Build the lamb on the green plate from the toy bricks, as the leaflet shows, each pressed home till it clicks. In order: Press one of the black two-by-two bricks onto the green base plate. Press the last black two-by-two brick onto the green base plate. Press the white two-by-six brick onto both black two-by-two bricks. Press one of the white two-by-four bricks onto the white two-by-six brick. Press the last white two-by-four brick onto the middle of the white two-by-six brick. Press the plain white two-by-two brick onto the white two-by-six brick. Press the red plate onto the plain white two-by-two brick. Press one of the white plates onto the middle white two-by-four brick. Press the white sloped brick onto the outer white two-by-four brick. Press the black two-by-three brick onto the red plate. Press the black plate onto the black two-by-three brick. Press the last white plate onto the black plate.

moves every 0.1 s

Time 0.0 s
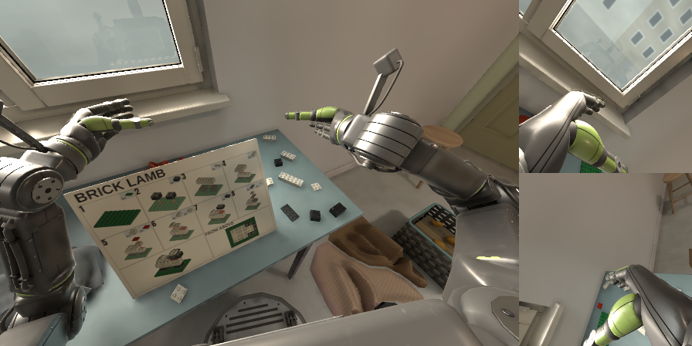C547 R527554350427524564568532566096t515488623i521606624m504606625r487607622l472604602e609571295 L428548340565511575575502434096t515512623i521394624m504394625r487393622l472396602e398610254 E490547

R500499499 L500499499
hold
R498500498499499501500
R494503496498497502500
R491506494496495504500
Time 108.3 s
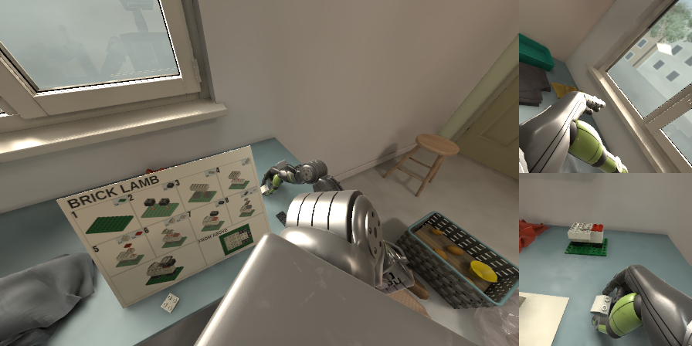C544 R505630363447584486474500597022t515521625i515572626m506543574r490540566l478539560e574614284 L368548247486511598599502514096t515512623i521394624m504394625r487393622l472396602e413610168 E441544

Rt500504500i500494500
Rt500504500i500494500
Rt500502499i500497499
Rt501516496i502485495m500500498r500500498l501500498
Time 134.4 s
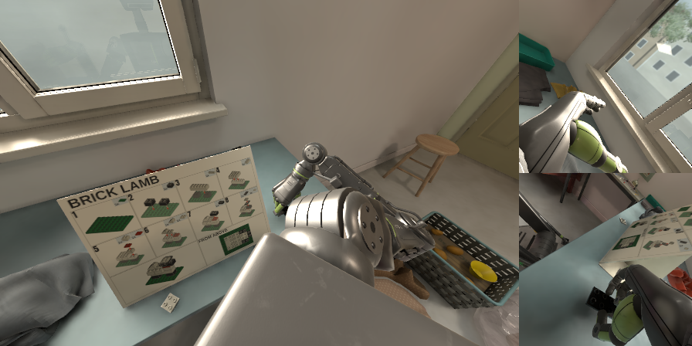C544 R522628337500600500418500442015t517525607i518567608m506543569r490540561l479539555e584599299 L368548247486511598599502514096t515512623i521394624m504394625r487393622l472396602e413610168 E441544

R494486545m500500497r500500497l501501498
R488488547e491480544
R484490545m500500497r500501498l500501498e492472544
R478490543501501500500e487473542
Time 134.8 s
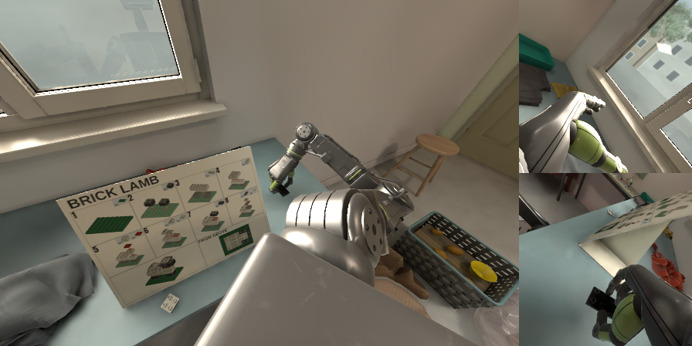C544 R518623357500600499418500442015t518525607i517567608m506543565r491540558l479540553e580590318 L368548247486511598599502514096t515512623i521394624m504394625r487393622l472396602e413610168 E441544

R473489540501502500500m500501498r499501498l500501498e481477540
R469487537501502500500e478477538
R466487534e477471537
R462486531501501501500m500501499r500502499l500501499
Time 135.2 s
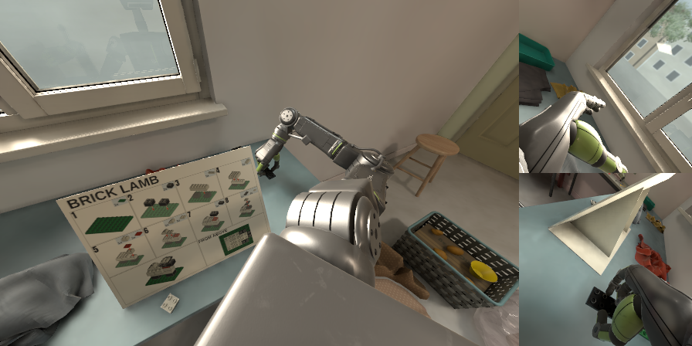C544 R505618373501600499417500444016t518525607i517567608m506544564r490541556l479541551e571579335 L368548247486512598599502514096t515512623i521394624m504394625r487393622l472396602e413610168 E441544

R461486528501502501500
R465486524e474442529
R470486521500502500500e470423525
R470486522500503500500e457426520
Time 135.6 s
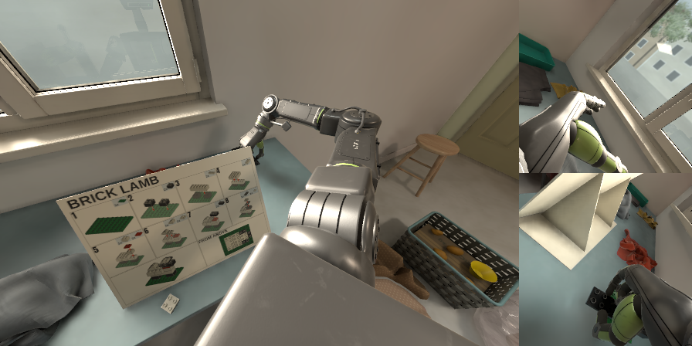C544 R492613384500600500416500446016t518525607i517567608m506545563r490543556l478542551e559553348 L368548247486512598599502514096t515512623i521394624m504394625r487393622l472396602e413610168 E441544

R465486525501503500500
R465488527501502501500
R471491529
R481497526500501501500
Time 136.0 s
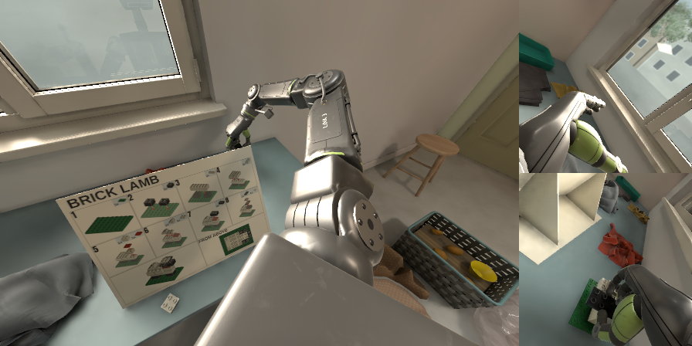C544 R477607395500600500414500449016t518525607i517567608m506545563r490543556l478542550e536538354 L368548247486512598599502514096t515512623i521394624m504394625r487393622l472396602e413610168 E441544

R491504518
R499506510
hold
R501499500501500500500
